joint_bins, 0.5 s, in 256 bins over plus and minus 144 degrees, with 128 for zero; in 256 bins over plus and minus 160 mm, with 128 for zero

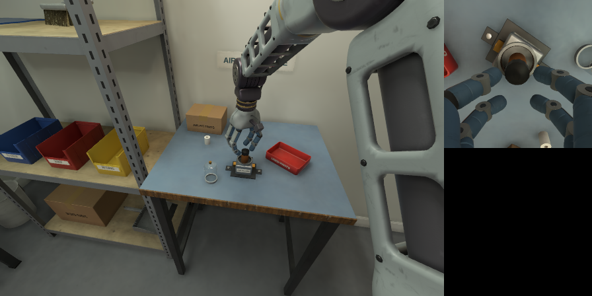R joints -22 33 93 0 54 -102, 860 221 98, 1 1 -100, -56 83 0, 34, tips 18 -25 147, 18 25 146, -18 22 146, -18 -22 146. Torso joints 320. Camera 324 204 505, 78 13 -61, 16 -99 0

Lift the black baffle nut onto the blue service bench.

130 127 129 128 127 179 67 128 128 128 128 128 128 128 128 128 128 127 128 128
